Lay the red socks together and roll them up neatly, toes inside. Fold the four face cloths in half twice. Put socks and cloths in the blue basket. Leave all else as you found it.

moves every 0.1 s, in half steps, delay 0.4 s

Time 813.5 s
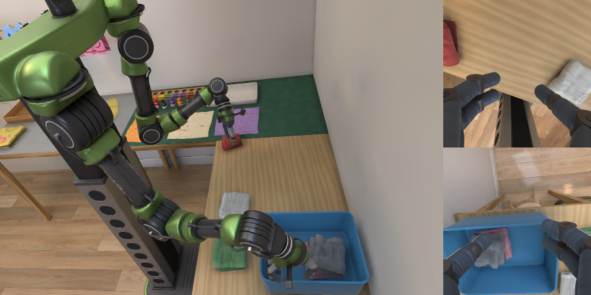C542 R511703343504600500400504508059t500461645i512537646m488537646e420679381 L470713504502600493527493404042t500530645i512471647m488471647e385682498

R474502516500486500500t500498500i500503500m500503500
R450504536499472502500t500496500i500504500m500505500
R433506551499460502500t500496500i500504500
R431508554499458502500t500496500i500504500
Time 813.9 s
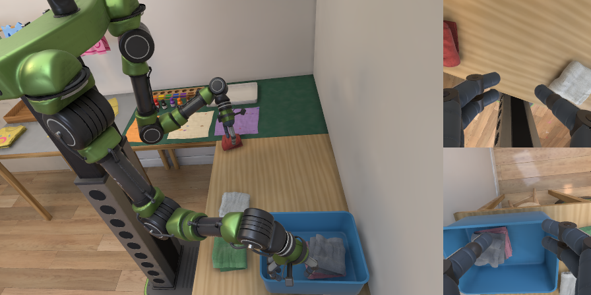C542 R511703344504600499400504507059t500461645i512537646m488537646e420679381 L470713505502600493527493404042t500530645i512471647m488471647e385682498

R431512554500458503500t500496500i500504500m500503500
R435514552500458503500t500496500i500504500m500504500
R437516551500458503500t500496500i500504500m500504500
R441518549502458501500t500497500i500504500m500504500
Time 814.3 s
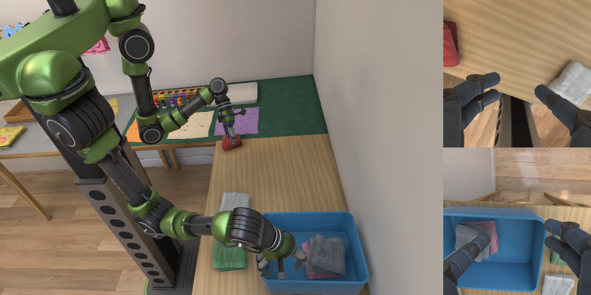C542 R504704349503600499400503491066t500458645i512541646m488541646e414681384 L470713505502600493527493404042t500530645i512471647m488471647e385682498

R441520549502458501500t500496500i500504500m500504500
R444522549500456503500m500504500
R447522548500456503500t500496500i500504500m500504500
R450522548500458503500t500497500m500504500
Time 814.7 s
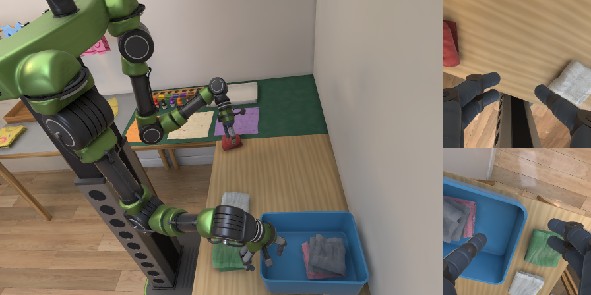C542 R492706359502600500406502466075t500453645i512545646m488545646e405683389 L470713505502600493527493404042t500530645i512471647m488471647e385682499

R454524546500458503500t500496500i500504500m500504500
R456524545499458502500i500504500
R459526545500462500500t500496500i500504500m500504500
R460528543500466500500t500496500i500504500
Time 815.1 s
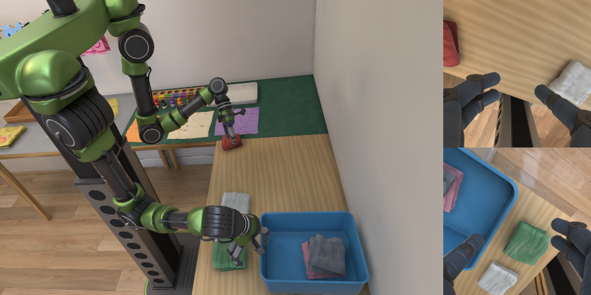C542 R483710367501600500418501443083t500449645i512549647m488550646e396684393 L470713505502600493527493404042t500530645i512471647m488471647e385682499

R461532541502468501500t500496500i500504500m500504500
R463534543502468501500t500496500m500504500
R464538541502468501500t500496500i500504500m500504500
R467540540500470500500t500496500i500504500m500504500
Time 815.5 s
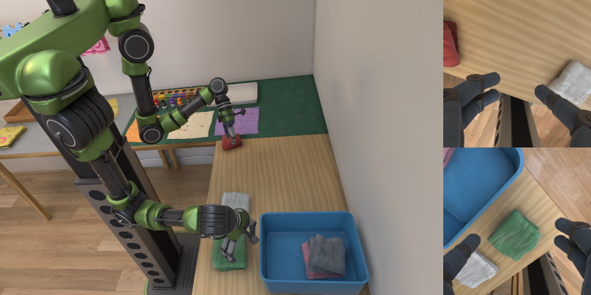C542 R476715375501600500434500425091t500445645i512554647m488554647e390684396 L470713505502600493527493404042t500530645i512471647m488471647e385682499

R467544540500470500500t500497500i500504500m500504500
R470546540500470500500t500496500i500504500m500504500
R471548538500468500500m500503500
R474550538500468500500t500496500i500504500m500504500
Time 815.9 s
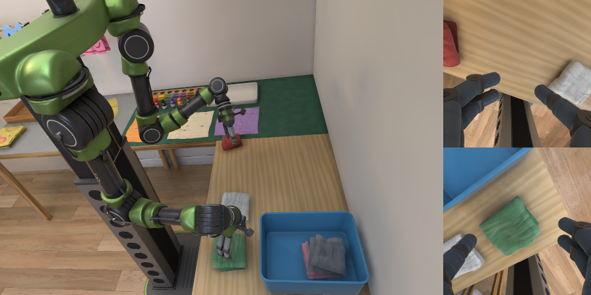C542 R469721382500600500450500413100t500441645i512558647m488558647e383683399 L470713505502600493527493404042t500530645i512471647m488471647e385682499

R475552536500470500500
R477554537500470500500t500496500i500504500m500504500
R480556535500470500500i500503500m500503500
R483554535503470500500
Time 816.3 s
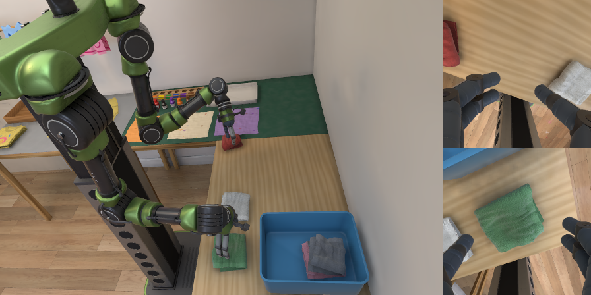C542 R465729389500600500467500405109t500436645i512562647m488562647e378682400 L470713505502600493527493404042t500530645i512471647m488471647e385682499

R488538524503480500500
hold
R496506502500496500500
hold
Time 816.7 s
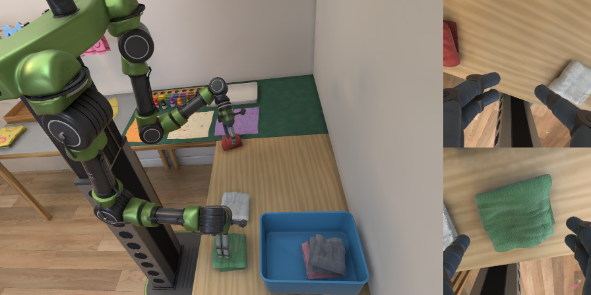C542 R461739395500600499485499401118t500432645i512567647m488567647e375682399 L470713505502600493527493404042t500530645i512471647m488471647e385682499

hold
R500508500t500504500i500496500m500496500
R501520498503502500500t500504501i500498501m500498501
R500528497t500503500i500498500m500497500
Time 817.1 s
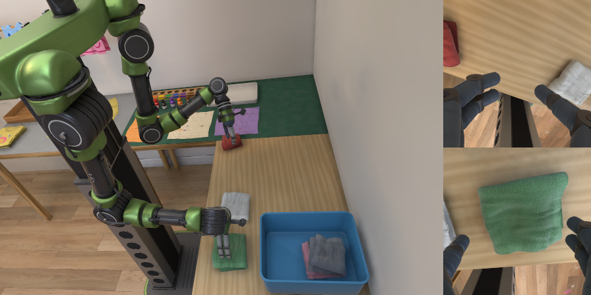C542 R460743398500600500492500400118t500432645i512567647m488567647e374682399 L470713505502600493527493404042t500530645i512471647m488471647e385682499

R500528497506500499500t500505500i500492500m500492500
R500528497i500491499m500491499
R500526497506500499500t500507500i500490500
R500526497t500504500i500496500m500496500
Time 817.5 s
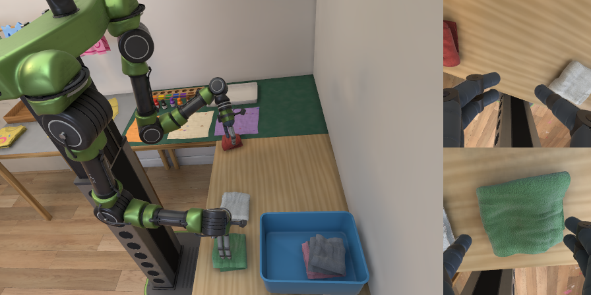C542 R460745398500600501492501400113t500435646i512565647m488565647e375682399 L470713505502600493527493404042t500530645i512471647m488471647e385682499

R500526497504500498500t500504500i500495500m500495500
R498524499503500500500t500504500
R497524500t500504500
R498522499t500504500m500498500
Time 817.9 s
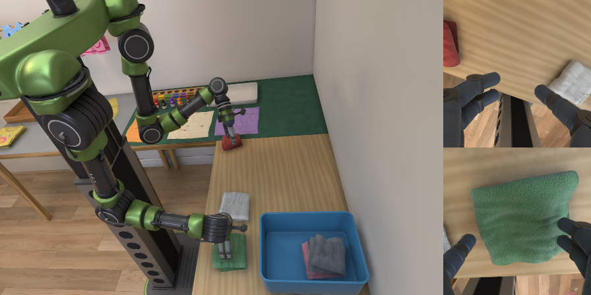C542 R460750397500600504492504400097t500441646i512555647m488556646e376682399 L470713505502600493527493404042t500530645i512471647m488471647e385682499

R498522499i500497500m500497500
R498520499503500500500t500502500i500499500m500499500
R497518500t500504500i500497500m500496500
R499512502t500508500i500494500m500493500
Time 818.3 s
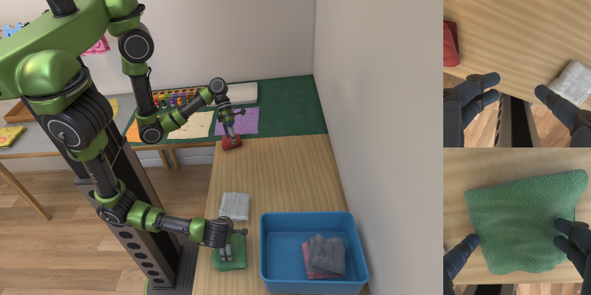C542 R460754397500600506492506400089t500446646i512551647m488552646e377682399 L470713505502600493527493404042t500530645i512471647m488471647e385682499

Rt500509500i500493500m500493500
Rt500506500
R497504500t500504500i500495500m500494501
Ri500495500
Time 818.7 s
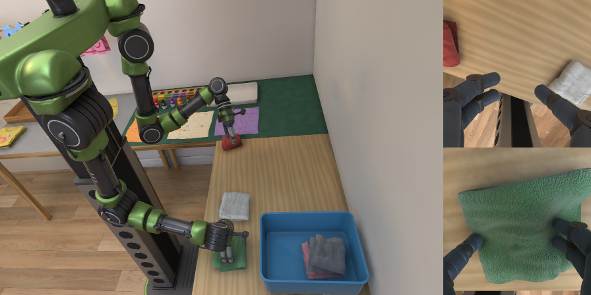C542 R460758397500600506492506401083t500449646i512549647m488549646e378682399 L470713505502600493527493404042t500530645i512471647m488471647e385682499

hold
Rm500496500
hold
Rt500503500i500496500m500494500
R499504504t500506499i500494500m500493500
R498502506t500509499i500491500m500491500
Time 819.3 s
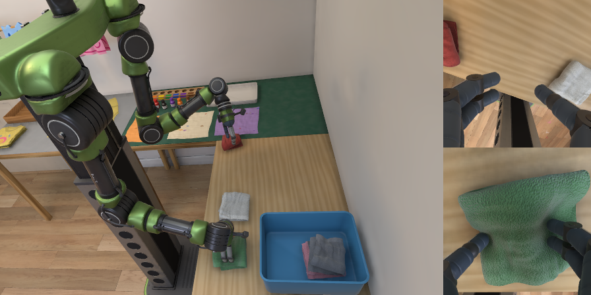C542 R460758397500600506492506400069t500457646i512543646m488543646e378682399 L470713505502600493527493404042t500530645i512471647m488471647e385682499

R500502507t500508499m500491500
R499502509500500500500t500506500i500493500
R499502509498500499500i500495500m500494500
R497500508497500500500m500496500
R497500508497500500500t500499500i500499500m500499500
R498500506496500499500t500498500i500501500m500501500
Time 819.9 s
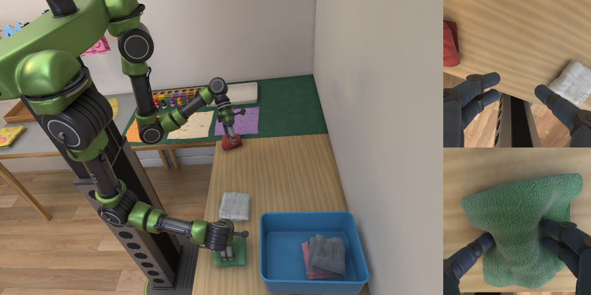C542 R460758397500600506492506401055t500464645i512536646m488537646e378682399 L470713505502600493527493404042t500530645i512471647m488471647e385682499

R500498507496500499500t500497500i500502500m500502500
R498498506496500499500t500500501i500500501m500499501
R498498506496500499500t500503500i500498500
R498498506497500500500t500508499i500494499m500494500
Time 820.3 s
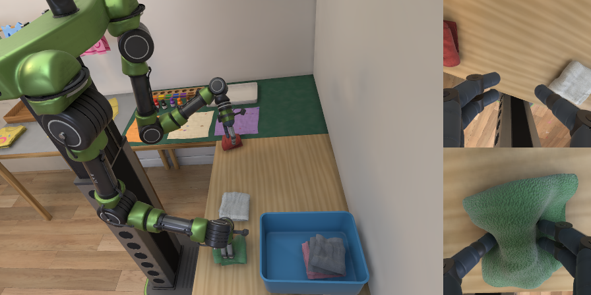C542 R460758399500600504492504400049t500467645i512533646m488533646e377682398 L470713505502600493527493404042t500530645i512471647m488471647e385682499

R500500507t500511498i500491499m500491499
R500500507t500511498i500490499m500491499
R500500507t500510498i500491499m500491499
Rt500508499i500492499m500492499
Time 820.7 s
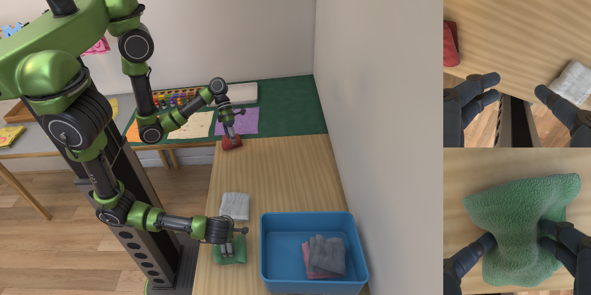C542 R460758400501600501492501400052t500465645i512534647m488534647e376682398 L470713505502600493527493404042t500530645i512471647m488471647e385682499

R498498506i500493499
R498498506t500507499i500493499m500493499
R498500506t500505499
R499500504t500507499i500493499m500493499
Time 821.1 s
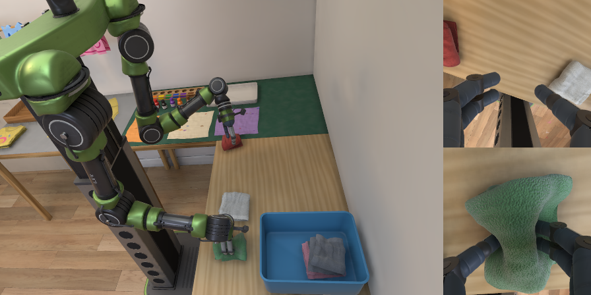C542 R461758401500600500492500400033t500476644i512526646m488526646e376682397 L470713505502600493527493404042t500530645i512471647m488471647e385682499

R498500506
R499500504
Rt500505499i500495499m500495499
R499500502t500503500i500497500m500497500
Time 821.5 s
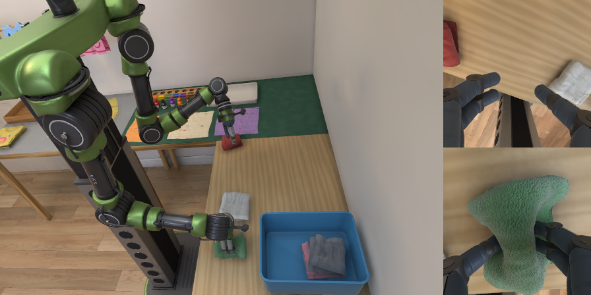C542 R461757402500600500492500400026t500479644i512522646m488522646e376682397 L470713505502600493527493404042t500530645i512471647m488471647e385682499

Rt500501500i500498500m500498500
hold
Rt500501500i500498500m500498500
Rt500504499i500496499m500496499
Rt500508498i500493498m500493498
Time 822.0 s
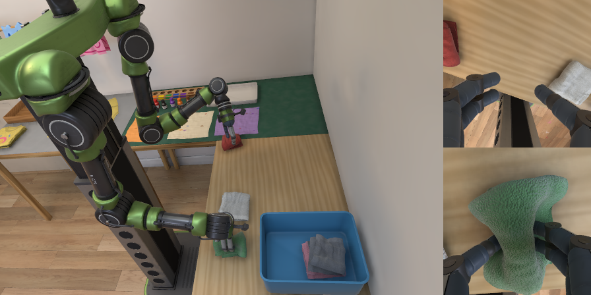C542 R461757403500600501492501400026t500479645i512522647m488522647e376682397 L470713505502600493527493404042t500530645i512471647m488471647e385682499

Rt500511496i500491497m500491497
Rt500510497
Ri500492498
hold
R498498499
R498494499
R498488499
R499480502m500492498
R500472500
R500466500498504499500
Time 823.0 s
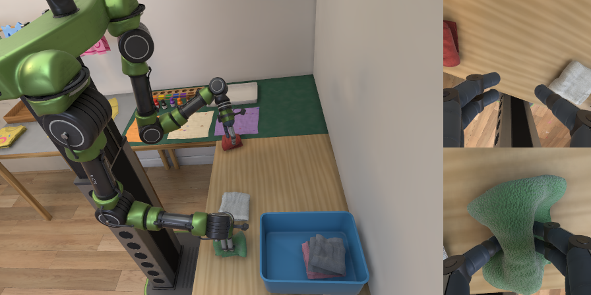C542 R461757403500600501492501400023t500481644i512520646m488521646e376682397 L470713505502600493527493404042t500530645i512471647m488471647e385682499

R500462497498508499500t500509497i500492498
R501458496500510497500
R502454494500510497500
R503448492500510497500
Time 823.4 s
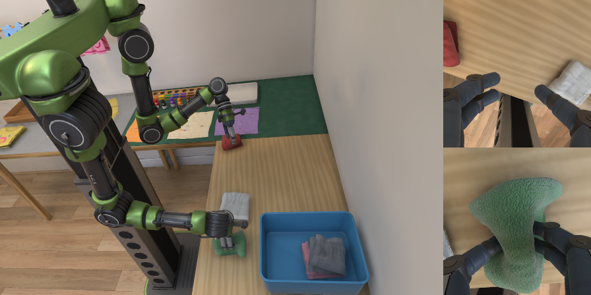C542 R461753403500600500491500400022t500481644i512520646m488520646e375682397 L470713505502600493527493404042t500530645i512471647m488471647e385682499

R507442490500510497500
R508436489500510497500
R509430487500510497500
R510426485500510497500
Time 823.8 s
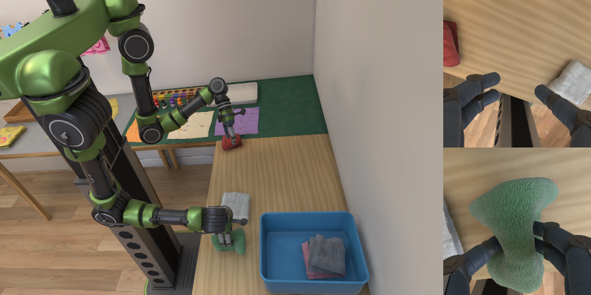C542 R461746402502600500486500401022t500481644i512519646m488520646e373681397 L470713505502600493527493404042t500530645i512471647m488471647e385682499

R511420484500510497500
R513414482498510499500
R512408479498510499500
R512404479498510499500
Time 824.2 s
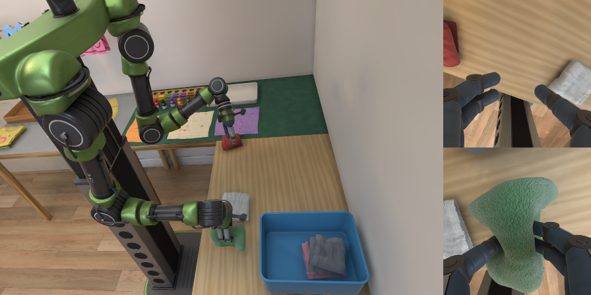C542 R463735400503600499480500402022t500481644i512519646m488520646e373681398 L470713505502600493527493404042t500530645i512471647m488471647e385682499

R511416481501508498500
R506448487501506498500
hold
R500494500
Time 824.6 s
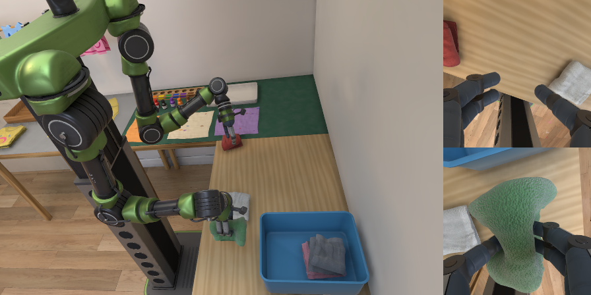C542 R465720397505600499475500403021t500481644i512519646m488520646e375682398 L470713505502600493527493404042t500530645i512471647m488471647e385682499

hold
hold
hold
R504500498500510500500
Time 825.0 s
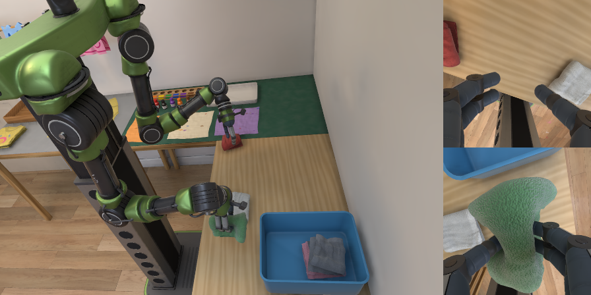C542 R467712395505600499472500404021t500481644i512519646m488520646e379682398 L470713505502600493527493404042t500530645i512471647m488471647e385682499

R512500494500522500500
R518498491502532501500
R521498490502536501500
R524498490502540501500
R525500488502542501500
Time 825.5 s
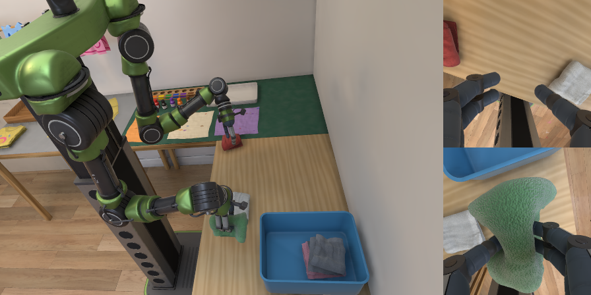C542 R467711394505600499469500405021t500481644i512519646m488520646e379682398 L470713505502600493527493404042t500530645i512471647m488471647e385682499

R526500487502546501500
R528500488502548501500
R529498486502548501500
R531498487502548501500
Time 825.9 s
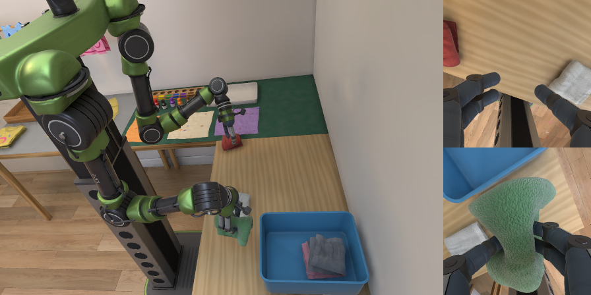C542 R471711393504600499449501414021t500481644i512519646m488520646e381683397 L470713505502600493527493404042t500530645i512471647m488471647e385682499

R529498486502546501500
R528498488502546501500
R525498488500544500500
R524498490500540500500
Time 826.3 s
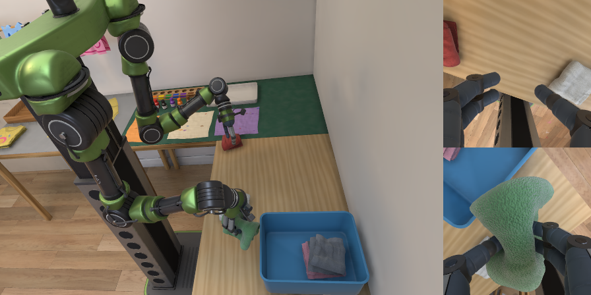C542 R477711390502600499427501432021t500481644i512519646m488520646e383683397 L470713505502600493527493404042t500530645i512471647m488471647e385682499

R521498490500536500500
R518498491502532501500
R511498495500522500500
hold
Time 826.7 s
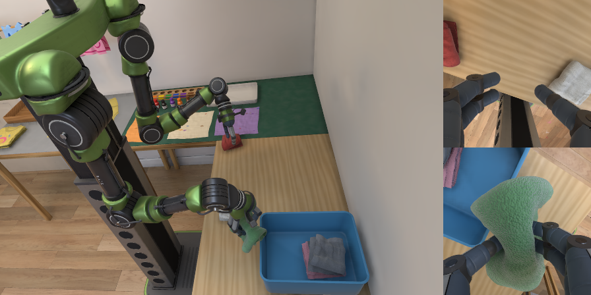C542 R482711388501600499411500454021t500481644i512519646m488520646e385683396 L470713505502600493527493404042t500530645i512471647m488471647e385682499

hold
hold
hold
hold
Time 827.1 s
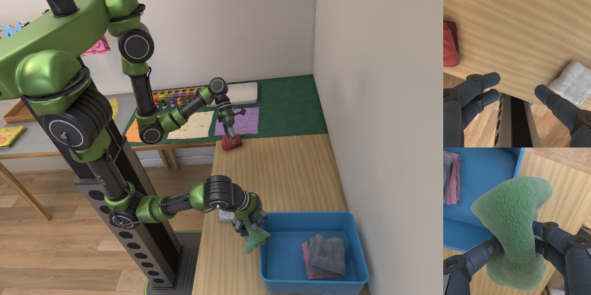C542 R485711387500600500405500469021t500481644i512518646m488520646e388683395 L470713505502600493527493404042t500530645i512471647m488471647e385682499

R498500499
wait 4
R516498491501488498500
R533498484501476498500
R546500479500466500500
R549500478500464500500
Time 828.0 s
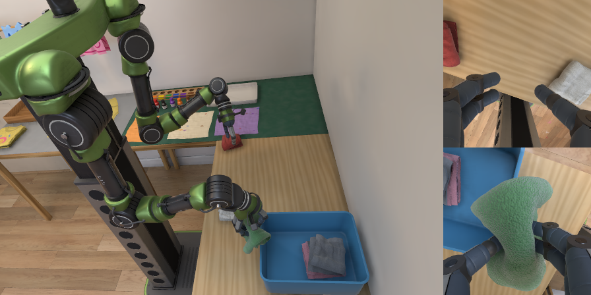C542 R485711387500600500405500470021t500481644i512518646m488520646e388683395 L470713505502600493527493404042t500530645i512471647m488471647e385682499

R546502479498464499500m500493498
R544502479500464497500
R541502480500462497500
R540502481498462499500
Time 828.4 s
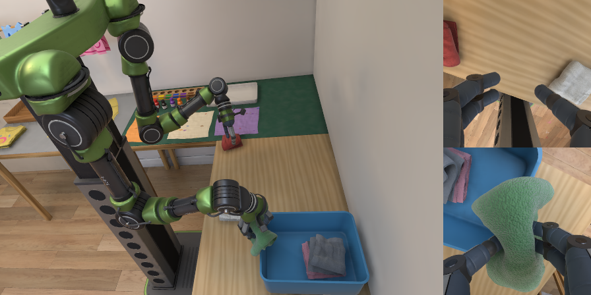C542 R491712384500600500410500457020t500481644i512519646m488519646e394684394 L470713505502600493527493404042t500530645i512471647m488471647e385682499

R537504482498462499500
R534506482498462499500
R530508485498462499500
R529508486498462499500
